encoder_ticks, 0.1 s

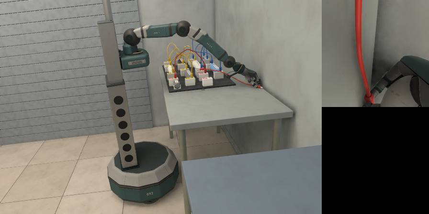R joints 25 79 56 -10 -59, 772 -348 813, 22 -67 -71, 95 32 0, 3, tips 16 35 123, 16 60 124, 6 45 64. Torso joints 685. Base. Camera -125 -1699 1371, 17 90 -39, 97 -23 -10
2327,2948,2684,1931,1377,3,16,35,123,16,60,124,6,45,64,685,0,0,2048

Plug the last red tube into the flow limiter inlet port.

2327,2950,2682,1933,1377,0,16,42,121,17,53,122,6,45,64,685,0,0,2048
